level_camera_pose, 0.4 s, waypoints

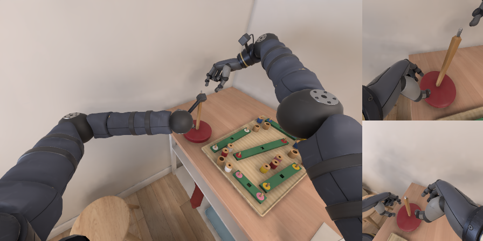R 131 288 537, -42 86 -28, -56 0 83, 26, tips 15 18 124, 15 76 125, 6 43 74, -10 40 66, -21 39 60. L 36 434 465, 46 82 35, 61 0 -79, 26, tips 15 -18 124, 15 -76 126, 7 -44 74, -10 -40 66, -22 -39 60. Base. Head 14 42. Camera 539, 0 67 74, 100 0 0
R533572384458586472444500583026t500500500i500500500m500500500r500500500l500500500 L509608366546582535561500421026t500500500i500500500m500500500r500500500l500500500 B500500500 E500500

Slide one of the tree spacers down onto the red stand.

R533572384458586472444500583027 L509608366546582534561500420026m500500499 B500500499
